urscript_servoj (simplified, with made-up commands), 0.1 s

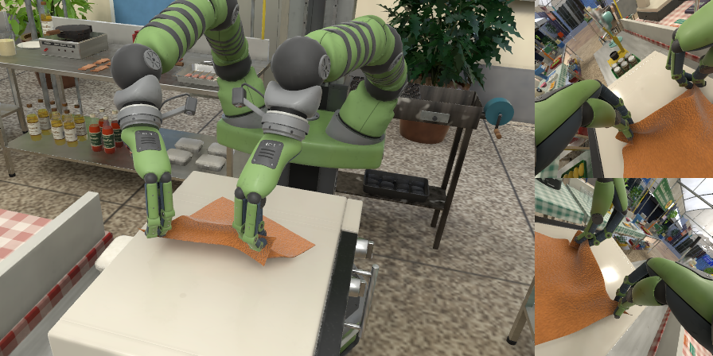R joints -27 60 -41 52 -134 -41 127, 880 -82 308, 15 0 -99, 81 57 12, 1, tips 15 30 146, 25 45 145, 6 46 144. L joints -13 64 6 31 -30 59 11, 873 82 327, -8 1 -100, -99 12 8, 0, tips 14 -31 146, 24 -46 145, 6 -46 145. Torso joints 501. Camera 1397 216 722, -85 -20 -48, -26 97 5
right: servoj([-0.4706, 1.0455, -0.7109, 0.8996, -2.3398, -0.7197, 2.2095])
right: rq_move(254)
right: set_thumb([0.015, 0.030, 0.146])
right: set_index([0.025, 0.045, 0.145])
right: set_middle([0.006, 0.046, 0.144])
left: servoj([-0.2335, 1.1099, 0.0973, 0.5377, -0.5287, 1.0357, 0.1978])
left: rq_move(255)
left: set_thumb([0.014, -0.031, 0.146])
left: set_index([0.024, -0.046, 0.145])
left: set_middle([0.006, -0.046, 0.145])
set_torso([0.501])

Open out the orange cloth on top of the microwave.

right: servoj([-0.4703, 1.0438, -0.7086, 0.9081, -2.3377, -0.7137, 2.2036])
right: rq_move(255)
right: set_thumb([0.016, 0.044, 0.145])
right: set_index([0.021, 0.036, 0.140])
right: set_middle([0.006, 0.041, 0.141])
left: servoj([-0.2332, 1.1079, 0.0963, 0.5422, -0.5303, 1.0318, 0.1981])
left: set_thumb([0.016, -0.044, 0.145])
left: set_index([0.021, -0.036, 0.141])
left: set_middle([0.006, -0.041, 0.142])
